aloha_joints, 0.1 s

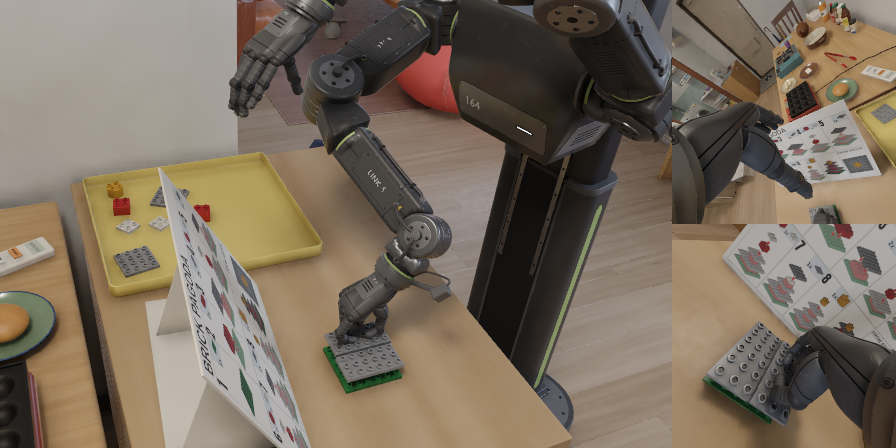R joints 79 -4 -113 84 45 -81 117, 485 91 36, 0 0 -100, 97 -25 0, 7, tips 14 25 90, 15 52 92, 6 36 57, -9 35 51, -18 33 47. L joints 133 2 -115 76 -78 68 -110, 565 -62 413, 0 0 -100, -100 0 0, 81, tips 13 10 103, 18 -89 104, 3 -90 105, -11 -90 102, -24 -88 86. Torso joints 683. Base. Camera 1047 652 828, -53 -61 -58, -79 61 8
[2.316, 0.036, -2.011, 1.318, -1.353, 1.179, -1.924, 1.00, 0.013, 0.010, 0.103, 0.018, -0.089, 0.104, 0.003, -0.090, 0.105, -0.011, -0.090, 0.102, -0.024, -0.088, 0.086, 1.376, -0.066, -1.977, 1.466, 0.781, -1.416, 2.042, 0.08, 0.014, 0.025, 0.090, 0.015, 0.052, 0.092, 0.006, 0.036, 0.057, -0.009, 0.035, 0.051, -0.018, 0.033, 0.047, 0.683, 0.000, 0.000, 0.000]

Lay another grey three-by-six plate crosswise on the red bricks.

[2.315, 0.035, -2.011, 1.316, -1.353, 1.179, -1.926, 1.00, 0.013, 0.010, 0.103, 0.018, -0.089, 0.104, 0.003, -0.090, 0.105, -0.011, -0.090, 0.102, -0.024, -0.088, 0.086, 1.345, -0.062, -1.961, 1.442, 0.763, -1.414, 2.017, 0.04, 0.014, 0.027, 0.090, 0.015, 0.049, 0.091, 0.005, 0.036, 0.057, -0.009, 0.035, 0.051, -0.018, 0.033, 0.047, 0.683, 0.000, 0.000, 0.000]
